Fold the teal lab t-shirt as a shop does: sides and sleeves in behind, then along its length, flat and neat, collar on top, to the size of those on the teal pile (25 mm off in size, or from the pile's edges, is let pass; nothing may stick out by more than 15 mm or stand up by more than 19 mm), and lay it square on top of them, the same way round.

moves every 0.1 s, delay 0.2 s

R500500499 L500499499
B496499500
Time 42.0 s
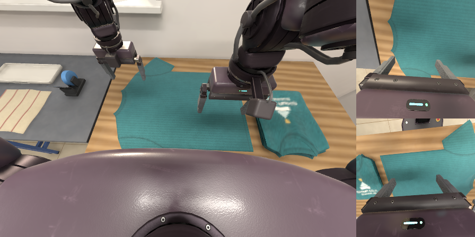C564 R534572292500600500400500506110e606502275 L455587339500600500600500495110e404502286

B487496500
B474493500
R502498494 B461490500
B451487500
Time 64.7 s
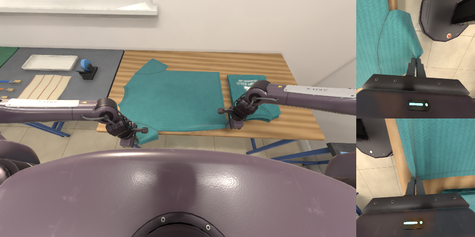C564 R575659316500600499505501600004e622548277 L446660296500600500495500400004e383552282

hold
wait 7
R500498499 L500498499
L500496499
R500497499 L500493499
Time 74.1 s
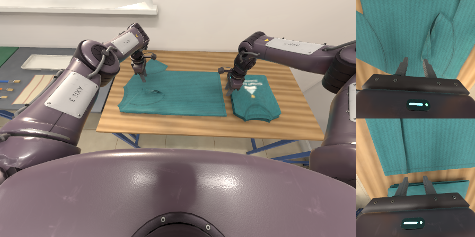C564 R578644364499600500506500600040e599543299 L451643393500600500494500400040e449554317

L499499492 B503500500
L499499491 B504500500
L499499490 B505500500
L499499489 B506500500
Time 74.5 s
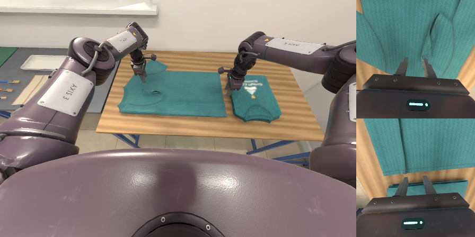C564 R578644364499600500506500600040e599543298 L451644392500600500494500400040e446553317

L499499489 B507500500
L498499489 B508500500
L498499488 B509500500
L499499487 B509500500
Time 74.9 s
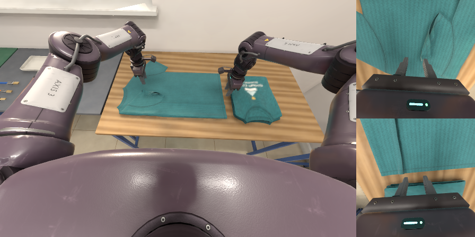C564 R578644364499600500506500600040e599543298 L451643389500600500494500400040e440549317

L499499487 B509500500
L499499487 B510500500
L499499486 B512500500
L500500486 B512500500
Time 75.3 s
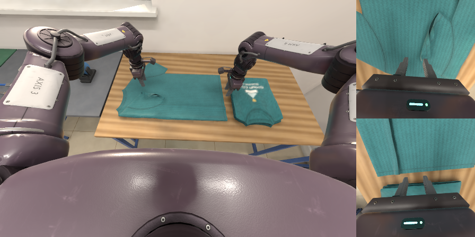C564 R578644364499600500506500600040e599543298 L450643384500600500494500400040e432546315

L499500486 B512500500
L499499485 B513500500
L499498484 B514500501
L499499484 B514500501
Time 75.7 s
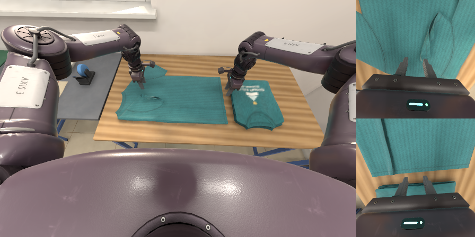C564 R578644364499600500506500600040e599543298 L450644378500600500494500400040e425544313

L499500484 B515500500
L499499484 B515500500
L499499483 B515500500
L499499483 B516500500
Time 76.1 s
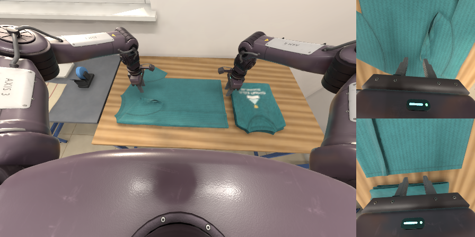C564 R578644364499600500506500600040e600543298 L450643372500600500494500400040e418543311

L499499482 B516500500
L499500482 B516500500
L499500482 B517500500
L500499482 B517500500
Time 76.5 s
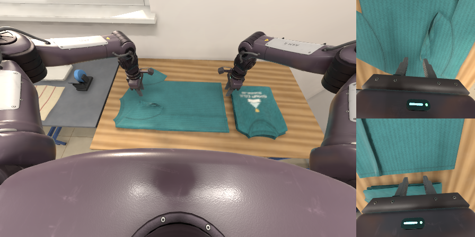C564 R578644364499600500506500600040e600543298 L449643365500600500494500400040e412542308

L500499482 B517500500
L499499482 B517500500
L499499481 B517500500
L499500482 B517500500
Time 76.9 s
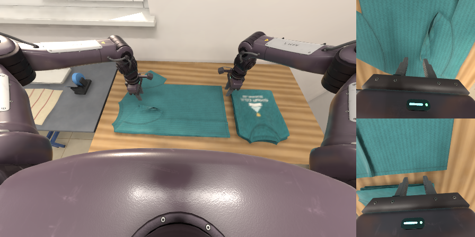C564 R578644364499600500506500600040e599543298 L449643357500600500494500400040e406542305

L499499482 B517500500
L499499482 B517500501
L499499482 B517500501
L499499482 B516500500
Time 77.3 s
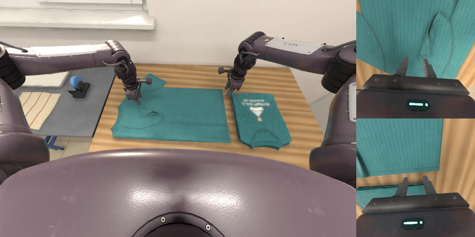C564 R578644364499600500506500600040e600543298 L449643350500600500494500400040e402542302

L499499482 B516500500
L499500482 B516500500
L500500483e497497497 B516500500
L500500484e497497497 B516500500
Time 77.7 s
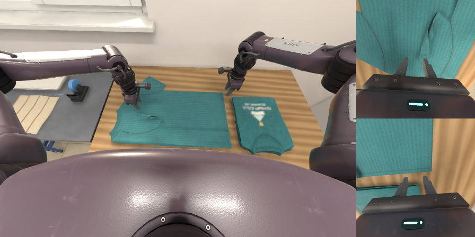C564 R578644364499600500506500600040e600543298 L448643342500600500494500400040e397542298

L500499484 B515500500
L499499484 B514500500
L499499485 B514500500
L499499485 B514500500
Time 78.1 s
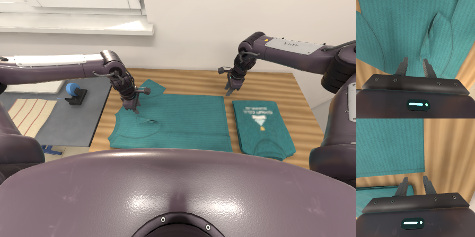C564 R578644364499600500506500600040e599543298 L448644335500600500494500400040e394541295

L499500486 B513500500
L500500487 B512500500
L500499486 B512500500
L500499487 B512500500
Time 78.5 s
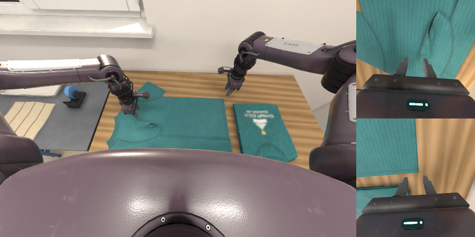C564 R578644364499600500506500600040e600543298 L447643330500600500494500400040e392542293

L499499489 B511500500
L499500489 B510500500
L500500489 B509500500
L500499490 B508500500
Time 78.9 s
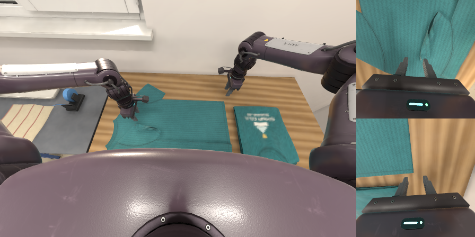C564 R578644364499600500506500600040e599543299 L447643325500600500494500400040e389542291

L500499491 B507500500
L500499492 B507500501
L500500493 B506500501
L500500494 B505500500
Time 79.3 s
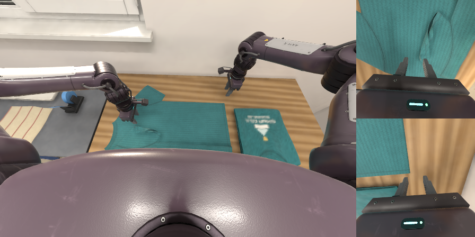C564 R578644364499600500506500600040e600543299 L447643321500600500494500400040e388543289

L500499495 B504500499
L500499496 B504500500
L500499497
L500499497 B502500500
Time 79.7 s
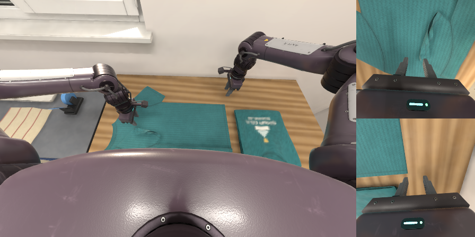C564 R578644364499600500506500600040e600543299 L447643319500600500494500400040e387543288

hold
hold
L500500499
hold
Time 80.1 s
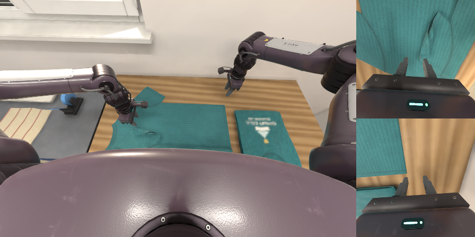C564 R578644364499600500506500600040e600543299 L447643318500600500494500400040e387543288

hold
L500500498
L500501494
R500500498 L500503489500500500496
R500500497 L499505484
R500500496 L499508480500500500493
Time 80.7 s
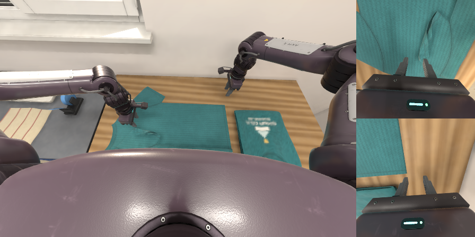C564 R578644364499600500506500600040e599543299 L447644317500600500494500400040e387543288

R500500496 L499510478
R500501497 L499511478
R500502496 L499512480500500500497
R501502495 L500513480
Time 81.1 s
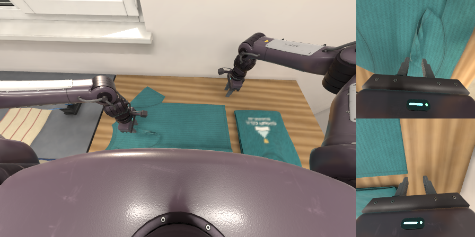C564 R578644364499600500506500600040e600543299 L446648309500600500494500400033e385546285

R501502495 L500514481
R500502495 L500516482
R500502495 L499517483
R500502495500500500497 L499516485e498510497
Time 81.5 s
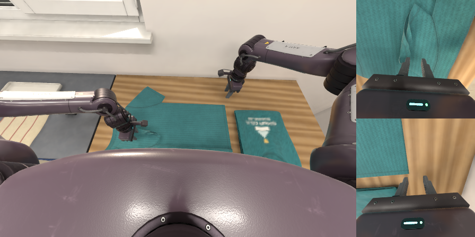C564 R578645362499600500505500600040e601544298 L446654300500600500494500400030e383549283

R500502495 L499513488e499511496
R500502495 L499510492e500508498
R500502495 L500505498e502503502
R500502495 L501501503
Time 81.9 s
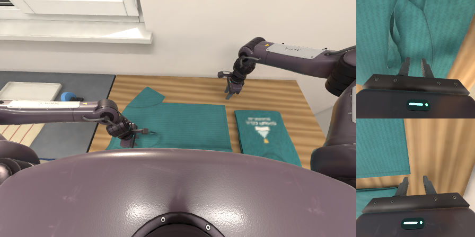C564 R578647360499600500505500600037e602544298 L446661295500600500494500400030e383553282

R500502495 L501500507
R500502494 L501500510
R501502494 L501500512
R501502495 L501500514
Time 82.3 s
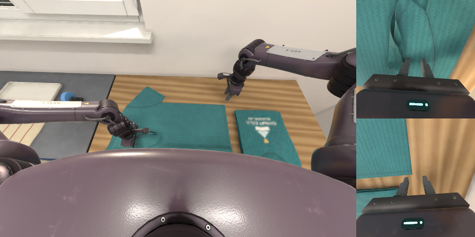C564 R577648359499600500505500600037e603544297 L446662297500600500494500400030e383554282

R500503495 L500500516
R500503495 L501499517
R500502495 L501499518
R500501495 L501500517
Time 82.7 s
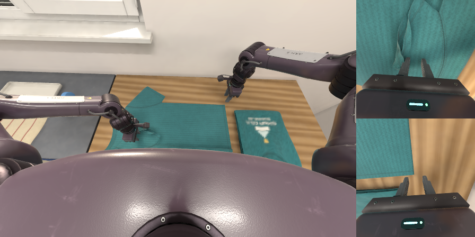C564 R578649357499600500505500600037e604545296 L446662304500600500494500400030e385554285

R500502494 L501500517
R500502494 L501499518
R500502495 L501499518e509498511
R500502496500501500497 L501499517e509497511
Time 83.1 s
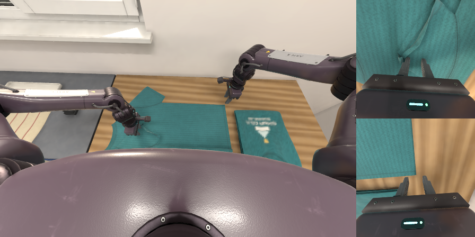C564 R578650355499600500505500600037e606545295 L447662311500600500494500400030e387554288

R500502495 L501499517
R500502494 L501499517
R500502494 L501499517
R501502495 L501499517
